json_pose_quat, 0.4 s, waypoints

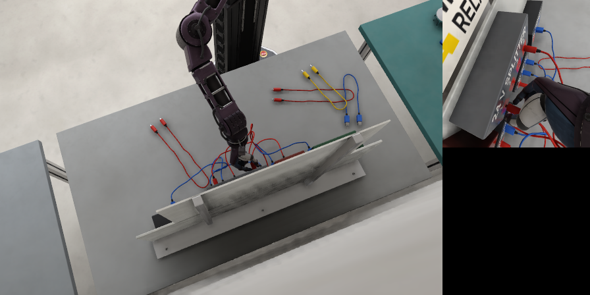R 503 -533 1005, 72 35 -59, -25 -66 -70, 12, tips 13 22 104, 12 56 105, 5 37 56, -9 34 51, -18 33 45. Base. Camera 645 -773 2058, -23 19 -95, 67 74 -2
{"arm": {"position": [0.503, -0.533, 1.005], "rotation": [0.311, -0.851, 0.267, -0.328], "gripper": 0.012, "thumb": [0.013, 0.022, 0.104], "index": [0.012, 0.056, 0.105], "middle": [0.005, 0.037, 0.056], "ring": [-0.009, 0.034, 0.051], "little": [-0.018, 0.033, 0.045]}, "base": [0.000, 0.000, 0.000]}

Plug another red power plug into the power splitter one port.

{"arm": {"position": [0.486, -0.525, 1.005], "rotation": [0.295, -0.847, 0.329, -0.295], "gripper": 0.011, "thumb": [0.013, 0.023, 0.105], "middle": [0.005, 0.037, 0.062], "ring": [-0.009, 0.034, 0.054], "little": [-0.018, 0.033, 0.050]}}
